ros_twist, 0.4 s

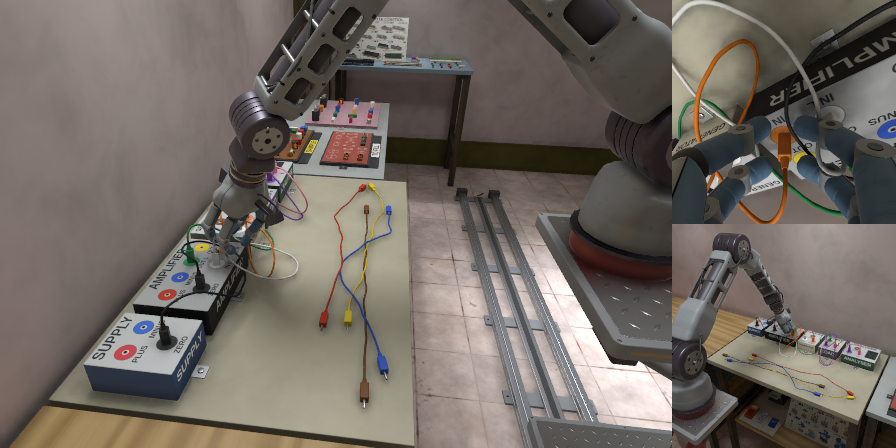R 922 -14 87, 33 -19 -92, 51 86 0, 17, tips 18 -17 147, 18 16 146, -18 18 146, -18 -18 146. Base. Camera 659 655 514, 9 -86 -49, -99 -11 2

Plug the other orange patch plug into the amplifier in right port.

twist: {linear: {x: -0.021, y: -0.013, z: 0.072}, angular: {x: -0.07, y: 0.19, z: 0.14}}
gripper: {position: 0.020}
thumb: {thumb_x: 0.000, thumb_y: 0.000, thumb_z: 0.000}
index: {index_x: 0.000, index_y: 0.000, index_z: 0.000}
middle: {middle_x: 0.000, middle_y: -0.007, middle_z: -0.001}
ring: {ring_x: 0.000, ring_y: 0.006, ring_z: -0.001}
cmd_vel: {linear: {x: 0.000, y: 0.000}, angular: {z: 0.000}}
